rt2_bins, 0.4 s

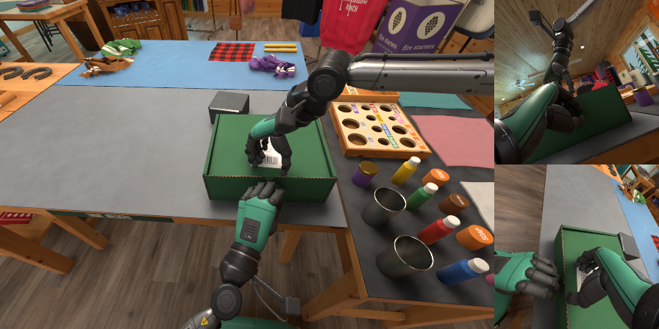R 452 -7 121, -17 -12 -98, 48 86 -19, 54, tips 15 12 124, 21 82 125, 4 81 125, -12 82 121, -28 84 109. L 405 -36 66, 80 -40 -45, -49 -2 -87, 7, tips 15 -36 125, 21 -58 125, 4 -58 125, -12 -59 122, -27 -61 109. Base. Head 6 40. Camera 148 8 469, 66 7 -75, 10 -100 -1

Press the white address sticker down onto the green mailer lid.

0 127 128 132 129 127 129 102 128 128 128 128 128 128 128 128 127 128 128 128 128 128 128 128 128 128 128 128 128 234 128 128 128 128 128 128 128 128 128 128 128 128 128 128 128 128 128 128 128 128
